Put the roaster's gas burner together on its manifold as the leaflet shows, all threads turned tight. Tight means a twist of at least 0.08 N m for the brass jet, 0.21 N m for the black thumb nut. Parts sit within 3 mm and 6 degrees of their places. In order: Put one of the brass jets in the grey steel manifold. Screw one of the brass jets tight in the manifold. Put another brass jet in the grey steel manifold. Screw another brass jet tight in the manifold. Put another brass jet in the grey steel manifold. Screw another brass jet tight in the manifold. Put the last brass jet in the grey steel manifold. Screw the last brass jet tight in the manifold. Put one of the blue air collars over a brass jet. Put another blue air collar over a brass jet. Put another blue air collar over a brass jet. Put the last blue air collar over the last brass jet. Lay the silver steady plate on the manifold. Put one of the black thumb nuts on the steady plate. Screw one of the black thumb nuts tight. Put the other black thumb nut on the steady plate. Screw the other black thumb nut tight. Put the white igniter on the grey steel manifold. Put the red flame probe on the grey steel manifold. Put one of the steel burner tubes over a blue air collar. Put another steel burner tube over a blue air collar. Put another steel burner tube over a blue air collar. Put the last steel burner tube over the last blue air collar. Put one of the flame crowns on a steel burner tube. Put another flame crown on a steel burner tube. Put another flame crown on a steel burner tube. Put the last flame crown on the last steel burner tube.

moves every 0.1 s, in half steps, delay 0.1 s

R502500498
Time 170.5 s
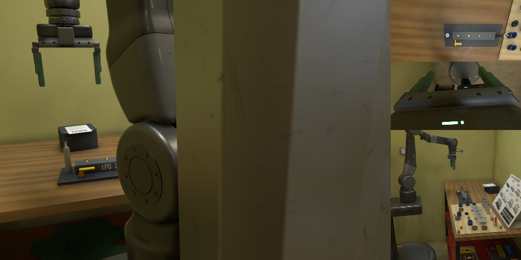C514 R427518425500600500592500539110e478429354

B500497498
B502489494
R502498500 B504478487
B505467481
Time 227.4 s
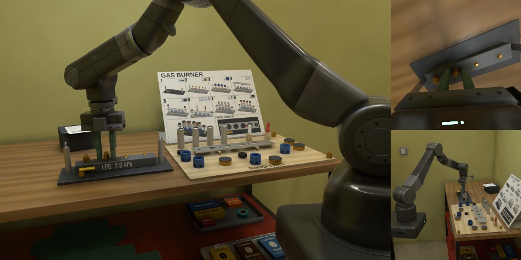C514 R436573451500600500599500512027e501466405

R501498498500394500500
R501498498500394500500
R503498499500394500500
R503498499500396500500
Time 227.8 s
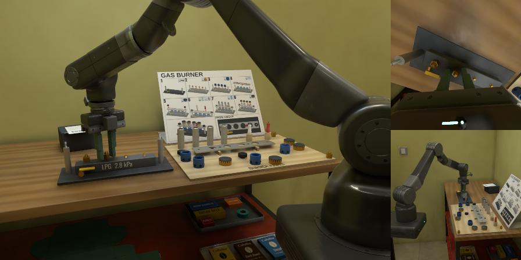C514 R436573451500600500560500580027e501466405

R501498498500396500500
R501498498500394500500
R503498499500394500500
R503498499502394501500
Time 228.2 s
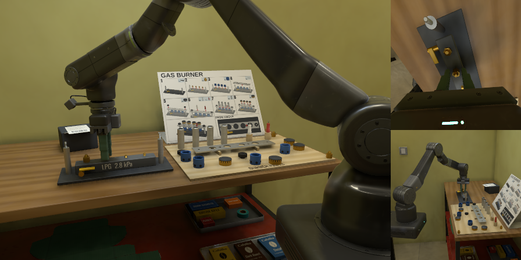C514 R436573451500600500484500599027e501466405

R501498498502394501500
R501498498500394500500
R503498499500396500500
R503498499500396500500
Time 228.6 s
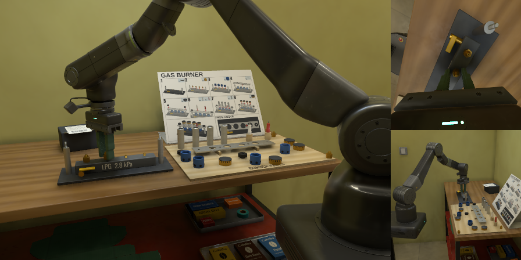C514 R436572451500600500418500557027e501466405

R501498498500394500500
R501498498500394500500
R503498499502402501500
R503498499502440501500
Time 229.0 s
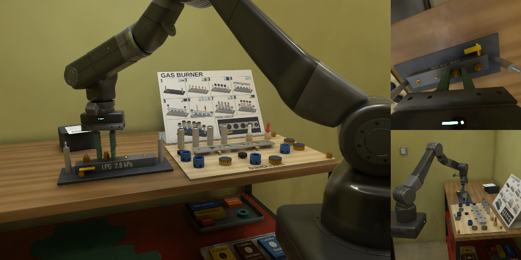C514 R436572451500600500404500472027e501466405

R501498498500478500500
hold
R503498499500502500482
R503498499500502500500
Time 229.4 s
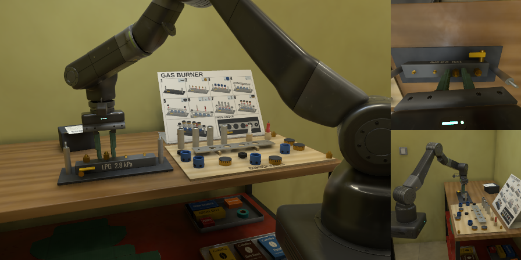C514 R436572451500600500407500463027e501466405

hold
hold
hold
hold
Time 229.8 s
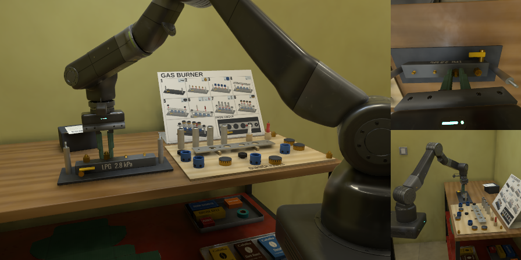C514 R436572451500600500407500464015e501466405

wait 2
R503498499500544500500
R503498499500590500500
R503498499500604500500
R503498499500606500500
